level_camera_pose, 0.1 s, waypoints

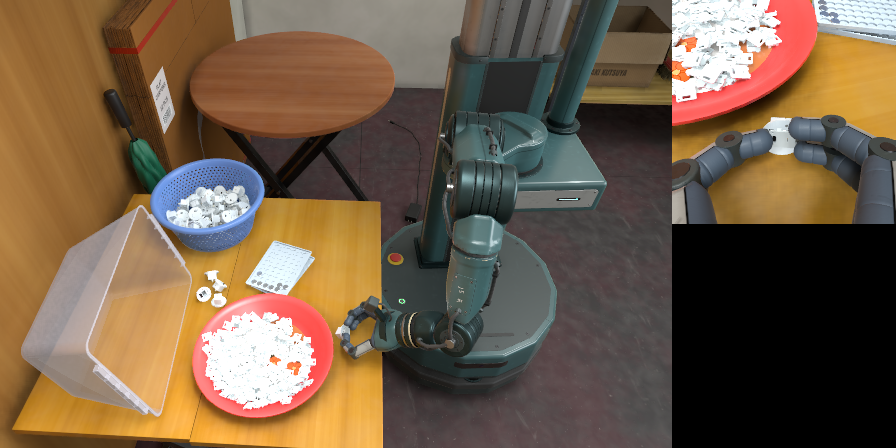R 13 805 533, -80 50 33, 32 -12 94, 11, tips 0 -14 109, 10 9 108, -10 12 109. Camera 826, 0 70 71, 100 1 0
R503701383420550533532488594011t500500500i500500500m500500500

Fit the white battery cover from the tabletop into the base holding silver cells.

R503702383422553533531488594000t500503498i500501500m500494497
